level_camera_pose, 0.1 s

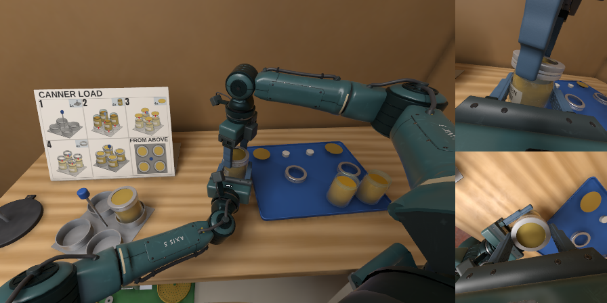R 24 384 437, -4 100 1, 54 1 84, 72. L 27 434 451, 23 0 97, 97 0 -23, 67. Base. Head -27 40. Camera 546, 0 65 76, 100 0 0
R506596359496600501554501584072 L507608363523500597597500477067 B500500500 E500500

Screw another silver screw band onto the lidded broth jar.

R506597359500600500554500584062 L507608363523500597597500477057 E501500
